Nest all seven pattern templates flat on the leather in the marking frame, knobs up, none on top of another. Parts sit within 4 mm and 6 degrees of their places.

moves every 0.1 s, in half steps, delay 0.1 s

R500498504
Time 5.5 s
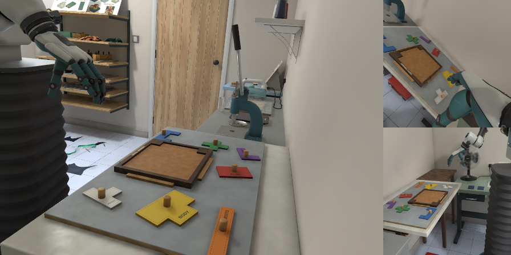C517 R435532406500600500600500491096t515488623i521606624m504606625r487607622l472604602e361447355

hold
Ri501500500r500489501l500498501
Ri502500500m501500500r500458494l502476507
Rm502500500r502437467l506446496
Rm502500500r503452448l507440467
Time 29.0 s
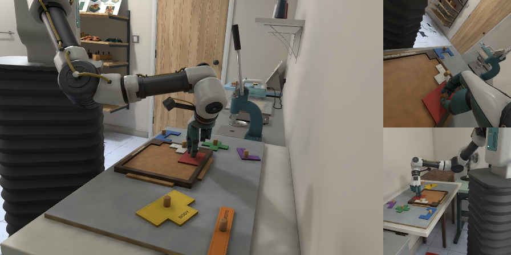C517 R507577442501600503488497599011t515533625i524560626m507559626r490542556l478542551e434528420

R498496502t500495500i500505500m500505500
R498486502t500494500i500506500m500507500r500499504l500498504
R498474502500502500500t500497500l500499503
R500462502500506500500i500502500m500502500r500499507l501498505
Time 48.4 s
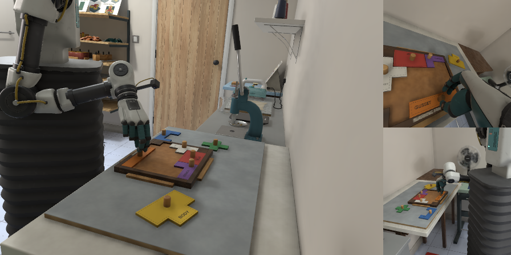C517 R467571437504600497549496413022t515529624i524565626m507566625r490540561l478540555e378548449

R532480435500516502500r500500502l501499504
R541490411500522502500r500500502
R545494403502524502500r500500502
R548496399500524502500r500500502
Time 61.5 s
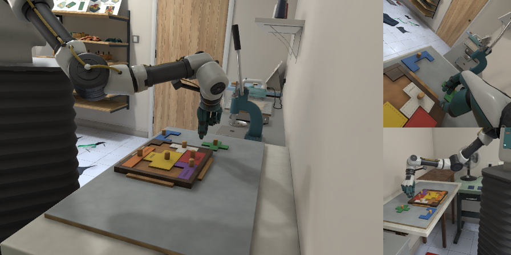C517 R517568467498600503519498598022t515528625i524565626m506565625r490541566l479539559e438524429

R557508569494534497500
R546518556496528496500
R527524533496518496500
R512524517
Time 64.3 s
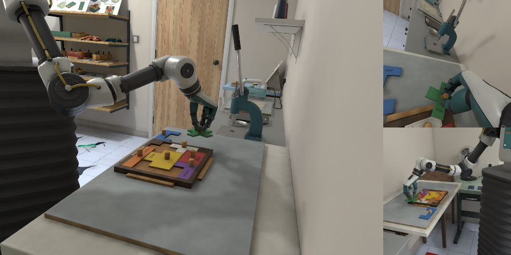C517 R508565470501600500587499549007t515535625i524557626m506558625r490542557l478541552e417538426

R427498469500572502500
R429498469500572500500
R427500469498572500500
R427500471498570502500
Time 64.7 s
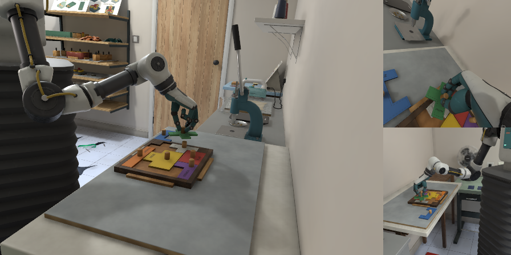C517 R492565463501600501600499497008t515535625i524557626m506558625r490542557l478542552e402544427

R433502473498566502500
R443506476498558502500
R460520484498540502500
R477534492498524502500
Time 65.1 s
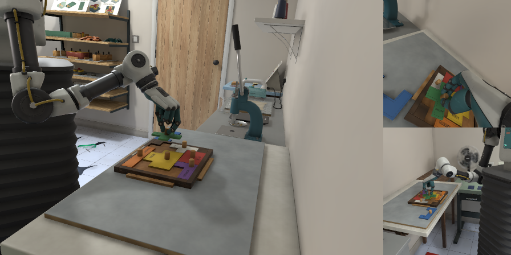C517 R482568459501600500593499464008t515535625i524557626m506558625r490542557l478542552e392548434

R490538497
R496530500
R500514502
R500504504
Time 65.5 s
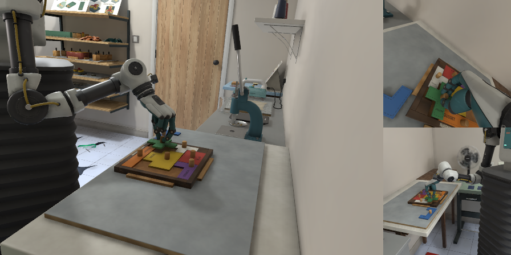C517 R482573458500600500592500461008t515535625i524557626m506558625r490542557l478542552e389549436

hold
R498498502
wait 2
R498500502504502498500
R498502502507504493500
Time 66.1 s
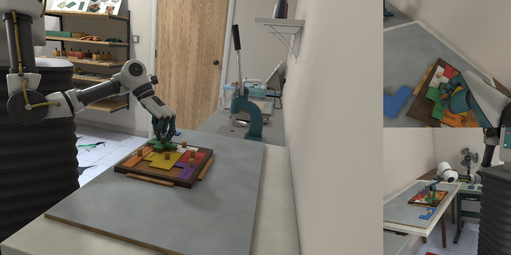C517 R482573458500600500592500461008t515535625i524557626m506558625r490542557l478542552e389549436

R498504502508504495500
R500506500504502498500
R500506502
R500508502
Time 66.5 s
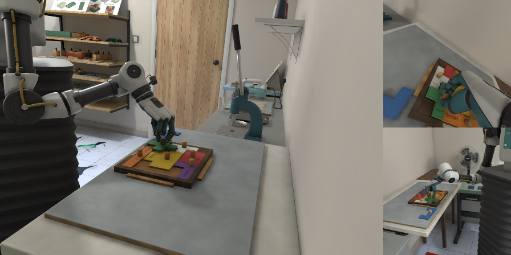C517 R482575458503600504591499460008t515535625i524557626m506558625r490542557l478542552e387549434

hold
hold
R498498502
hold
hold
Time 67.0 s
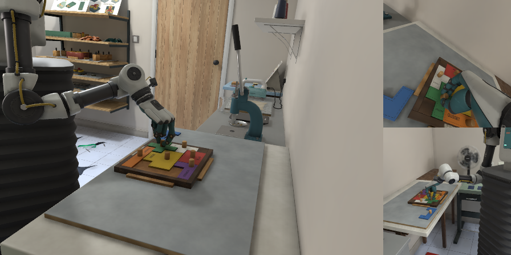C517 R482576458503600504591499460008t515535625i524557626m506558625r490542557l478542552e387549434

hold
hold
R500498502
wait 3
R500498502
R500500502t501507498i499495498m500496498
R498502502t500502499i500498499m500499499
R498502502t500499500i500501500m500501500
Rt500497500i500504500m500503500
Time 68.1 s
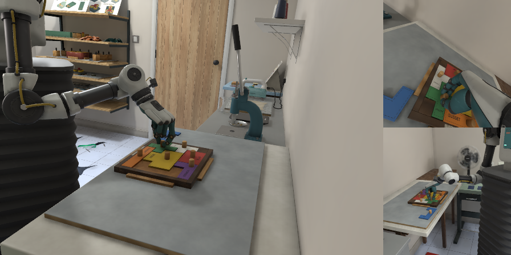C517 R482576458503600504591499460009t515534625i525557626m506559625r490542557l478542552e387549434

R500496502t500495500i500505500m500505500
R500488502t500493500i500509500m500508500r500499502l500500502
R500476504500498500500t500496500i499506500m500504500r500498506l500498505
R499462510500492500500i499502500l500499503
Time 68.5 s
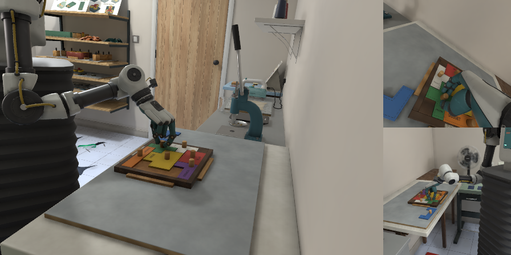C517 R482575458503600504591499460022t515528625i525565626m506566625r490542558l478542553e387549434

R498456518500486500500l501497504
R498464538498470500500r500500502l501498503
R496478557498452500500r500500502
R495490573498438500500t500501500r500500502
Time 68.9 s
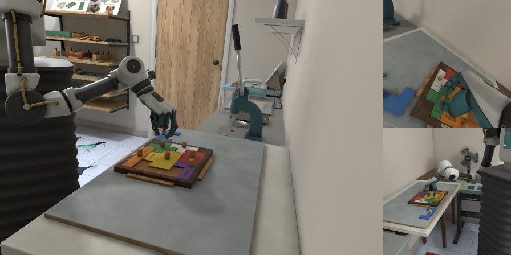C517 R482569463502600504596499473023t515528625i524565626m506566625r490540563l479538558e389549437

R494496581498432502500r500500502l500500501
R494498583498430500500
R494498585498428500500l500501501
R492498585498428500500
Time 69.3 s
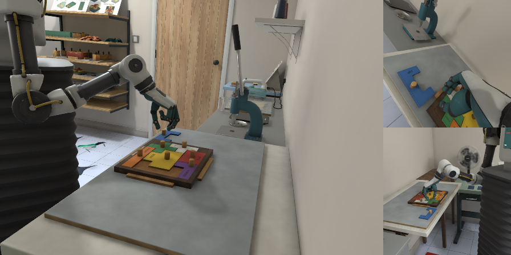C517 R480568480500600502597500525022t515529625i524565626m506566625r491540565l479539559e389550444

R494498581498430500500
R493508571498438500500
R494520557498450500500
R495526535500470500500
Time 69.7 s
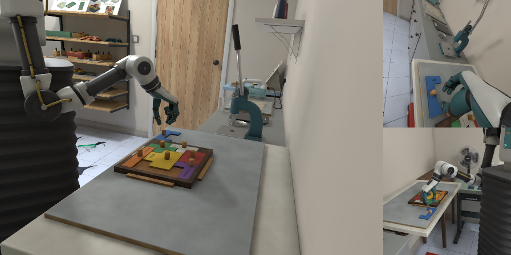C517 R480570494499600500578501562022t515529625i524565626m506566625r490540566l479539560e393550452

R498524518502486500500
R498514504
R498504502500498500500
R498498500
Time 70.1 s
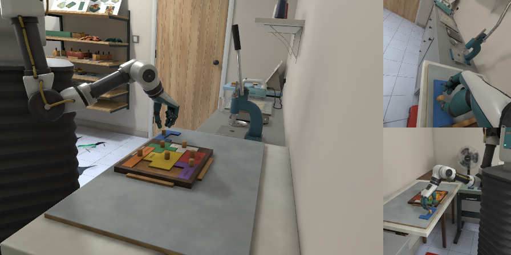C517 R479574496499600500574500567022t515529625i524565626m506566625r490540566l479539560e393550452

hold
hold
R498510502
R498522500500502498500t500505500i500493499m500495500
R498526500
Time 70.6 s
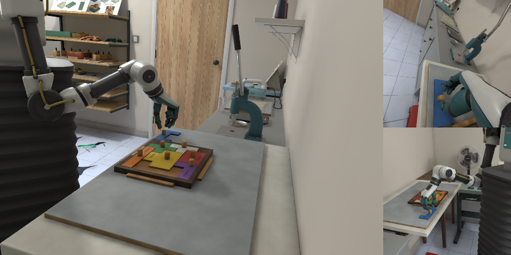C517 R479575496499600500574500568022t515529625i524565626m506565625r490540566l479539560e392550452

R498522500t500505500i500494500m500495500
R498512502t500505500i500501500m500495500
Rt500505500i500501500m500495500
Rt500502499i500497499m500499499
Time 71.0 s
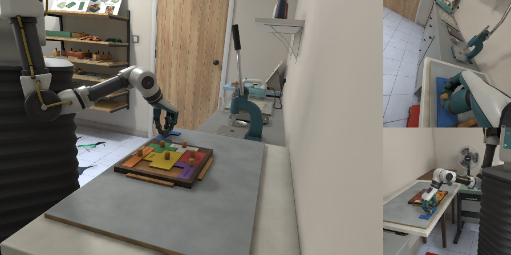C517 R479579496500600500574500567010t515534625i524560625m506559626r490540566l479539560e391550451

Rt501507497i499495499m500498498r500500499l500500499
R498488502t501509497i499494499m500497498r500500497l500500497
R498476502t501507498i499496499l501500497
R500458500500498500500t500505498i499497499m500498499r500500497
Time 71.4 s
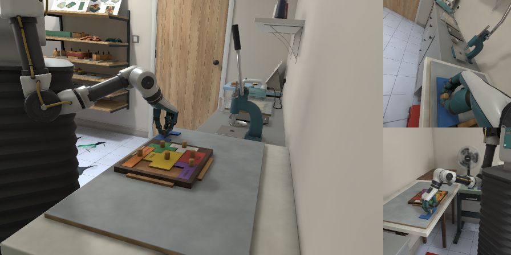C517 R479577496500600500574500567009t515535624i524558626m506559625r491540563l479539557e391550452

R499448494500494500500r500500497l500500498
R503442472500484500500l500500498
R503448449500470500500i500497499r499501498l500501498
R503466429500460500500
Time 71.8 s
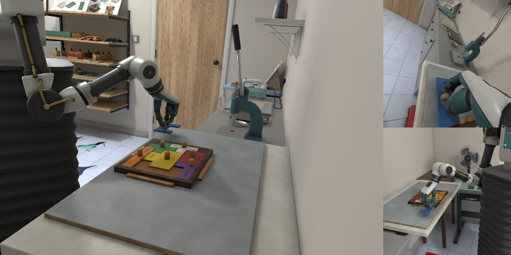C517 R480568491501600500567500575009t515535624i524558625m506559625r490540560l479540555e398548441

R502484421500454500500t501507499m500497499r500501498l500501498
R500494418500452502500t501508498i499496499r500501498
R500496418500450502500m500496499r500501498l500501498
R500496418500450502500r500501498
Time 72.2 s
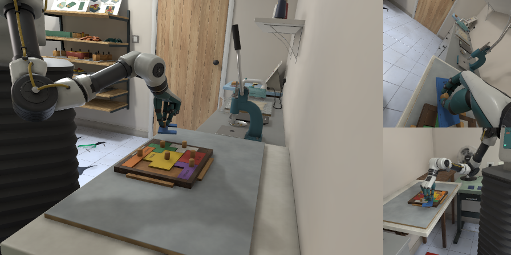C517 R480566473500600500536500593009t515535624i524558626m507559625r490542558l478541552e409531406

R501496413500448500500l500501499
R504498403500442502500r500501499
R507498393502438502500
R508496383502432500500
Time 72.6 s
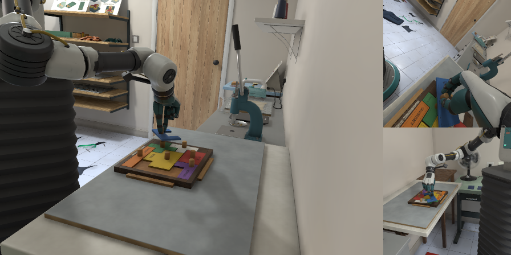C517 R480566457500600499502501600009t515535624i524558626m507559625r490543556l478542551e419503387

R508494377502430500500
R506494377500428500500
R504494379500428502500
R501498385500430502500
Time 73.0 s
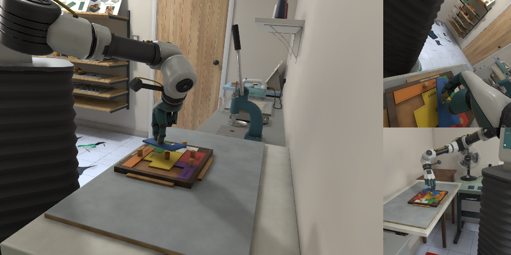C517 R482566430500600500451500587009t515535624i524558626m507559625r490543556l478542551e424495387

R500502398500438502500
R499516426498456502500
R500530458498474500500
R498534484498488500500
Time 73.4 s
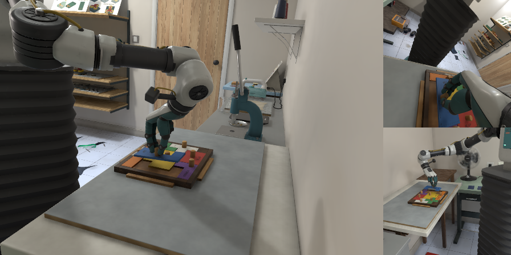C517 R482570416500600501429500571009t515535624i524558626m507559625r490543556l478542551e426503392

R498530496t501506499
R496516500t501505499m499497498
R496506500i499497499r500500501
Rl501499501
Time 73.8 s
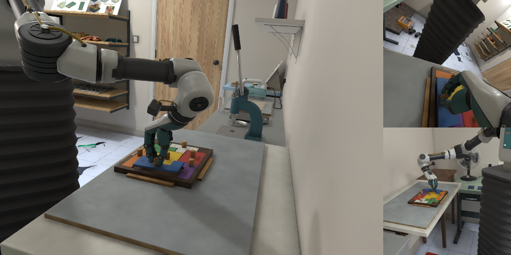C517 R482573416500600500429500570009t515535625i524558625m506559625r490543557l478542551e426507394

Rm500498499
hold
hold
R498498502498500504500
R498502502497500508500
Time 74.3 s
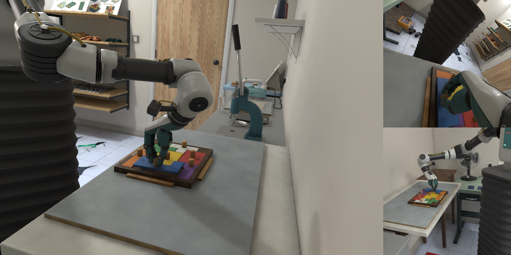C517 R482574416499600500429499570009t515535625i524558626m506559625r490543558l479541552e426508395

R498504504
R498504502r500499501l500500501
R498504502
R498506500
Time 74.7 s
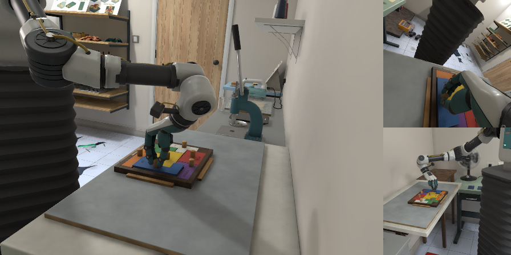C517 R482575416496600499429498570009t515535625i524558626m506559625r490542558l479541553e427511398

hold
hold
hold
hold
hold
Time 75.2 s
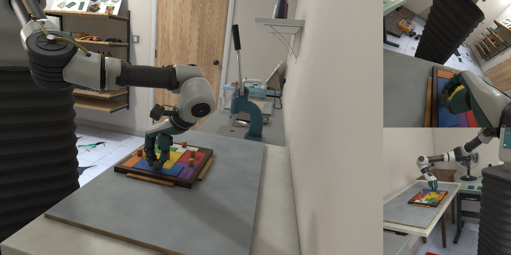C517 R482576416496600499429498570009t515535625i524558626m506559625r490542559l478541553e427511399

hold
R496494502
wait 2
Rt500505498m500499500
R498498500
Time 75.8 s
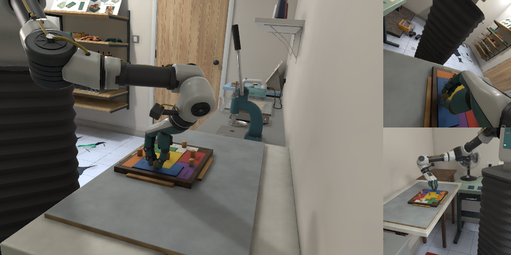C517 R482576416496600499429498570009t515535624i524558626m506559625r490542559l478541553e427511398

hold
R498500500
R498502502t500504499
R498502502t500501500i500499500m500499500
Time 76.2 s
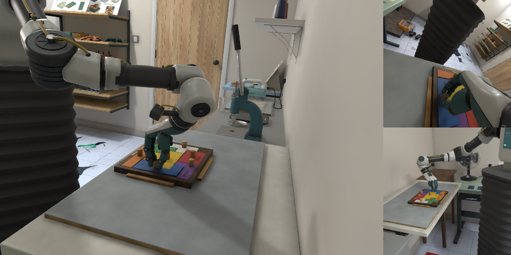C517 R482577416496600499429498570009t515534624i524558626m506559625r490542559l478541553e427512399

R498500502t500499500i500501500m500501500
Rt500497500i500504500m500504500
Rt500495500i500505500m500506500
R498486502t500495500i500506500r500499503l500500502
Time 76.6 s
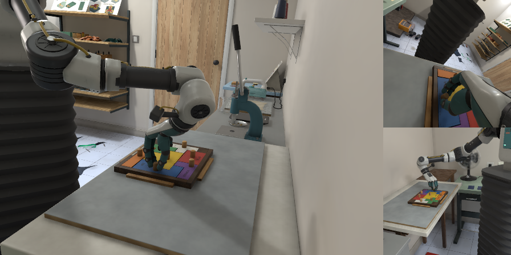C517 R482577416496600499429498570016t515531624i524562626m506563625r490542559l478541553e427512399

R498474502500502502500t500497500r500498503l500500503
R501456508500504500500i500502500r500498503l500498505
R504446520500510500500t500495500i500505500m500505500r500499503l501498503
R513438551498524500500t500486500i500514500m500514500l501499503
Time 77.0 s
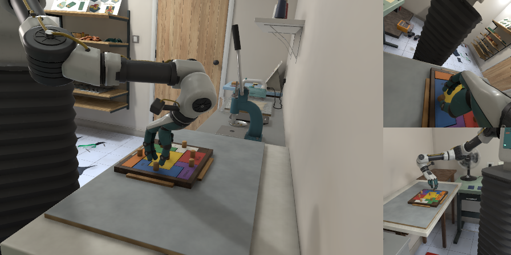C517 R483569418496600499432498574028t515526624i524569626m506569625r491539563l479539558e427507396

R518438583500538500500r500500502
R521438608500552500500l500500501
R518438621500560500500r500501501
R511448626502566500500r500501501
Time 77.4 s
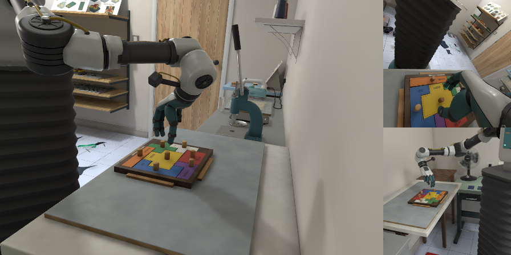C517 R487558436495600499457499590049t515515624i524579626m506579625r491540565l479539559e427503393

R502464620502566500500
R491482611502566500500
R481492608502566498500
R468498600502566498500
